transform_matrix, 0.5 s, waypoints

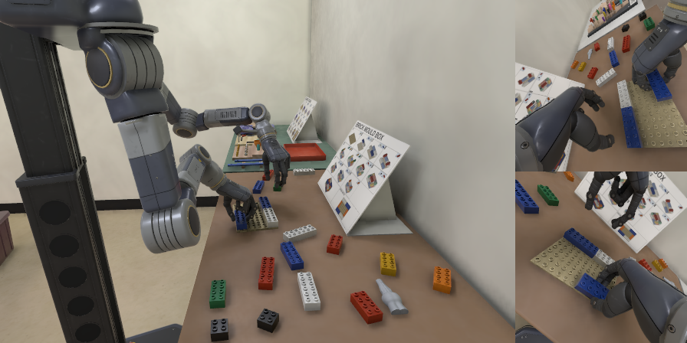R 339 -4 29, 2 2 -100, 98 -18 2, 25, tips 17 27 124, 24 68 125, 7 67 125, -10 43 56, -22 42 51. L 483 59 107, 0 1 -100, -12 99 1, 58, tips 15 -10 125, 24 -84 125, 6 -83 125, -10 -41 66, -22 -40 59. Base. Camera 97 -820 465, 33 89 -32, 93 -36 -3
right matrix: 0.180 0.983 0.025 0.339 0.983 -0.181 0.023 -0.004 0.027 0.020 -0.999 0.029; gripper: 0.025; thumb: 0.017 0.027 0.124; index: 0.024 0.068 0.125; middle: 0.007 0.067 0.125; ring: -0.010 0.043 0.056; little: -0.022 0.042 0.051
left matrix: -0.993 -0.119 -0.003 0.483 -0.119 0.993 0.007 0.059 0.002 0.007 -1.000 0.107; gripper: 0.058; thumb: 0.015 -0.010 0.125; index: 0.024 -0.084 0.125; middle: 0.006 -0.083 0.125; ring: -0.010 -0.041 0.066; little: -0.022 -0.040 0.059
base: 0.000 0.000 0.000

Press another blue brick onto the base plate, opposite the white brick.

right matrix: 0.180 0.983 0.025 0.339 0.983 -0.180 0.023 -0.004 0.028 0.020 -0.999 0.025; gripper: 0.010; thumb: 0.020 0.062 0.110; index: 0.022 0.050 0.119; middle: 0.005 0.050 0.117; ring: -0.011 0.043 0.055
left gripper: 0.057; thumb: 0.015 -0.011 0.124; ring: -0.010 -0.041 0.067; little: -0.021 -0.039 0.059
